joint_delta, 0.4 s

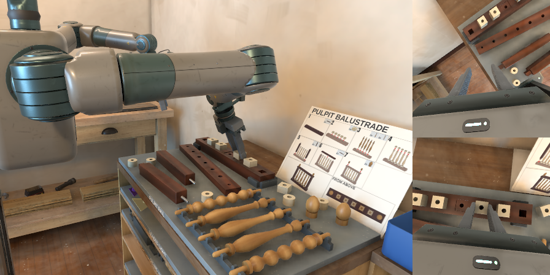R joints 95 9 -111 89 -112 63 90, 713 46 84, 44 6 -90, 0 -100 -7, 35. L joints 123 68 -120 123 -87 71 27, 539 360 218, 24 -11 -96, -42 -91 0, 60. Torso joints 751. Base. Camera 32 -869 497, 48 82 -30, 87 -50 3

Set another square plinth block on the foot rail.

R496501495504494500500487 B500500500
